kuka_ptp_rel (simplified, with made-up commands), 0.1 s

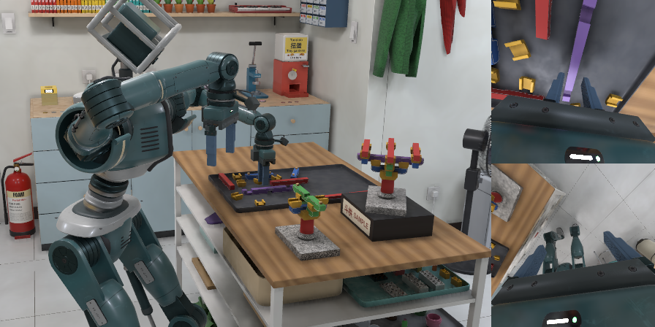R joints 128 45 -99 110 -59 98 -115, 378 -175 1143, 0 0 -100, 0 -100 0, 110. L joints 101 105 -117 113 81 -76 47, 277 502 854, 0 0 -100, 60 -80 0, 33. Torso joints 385. Base. Camera 885 -1493 1551, -31 91 -29, 95 33 2

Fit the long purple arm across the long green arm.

L: PTP_REL {A1 -0.11, A2 -0.01, A3 -0.19, A4 -0.13, A5 0.00, A6 0.32, A7 0.25}
